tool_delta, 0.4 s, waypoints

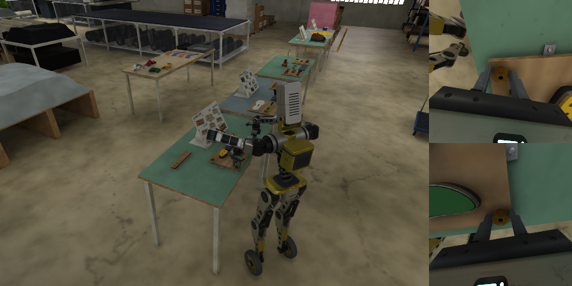R 374 1276 2022, 0 100 0, 39 0 92, 38. L 188 1277 1645, -1 100 0, -73 0 69, 41. Base. Camera 1313, 1 54 84, 100 -1 0

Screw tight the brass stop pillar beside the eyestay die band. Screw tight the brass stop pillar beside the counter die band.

R500500499500500496502 L500500499500501496501 B500500500
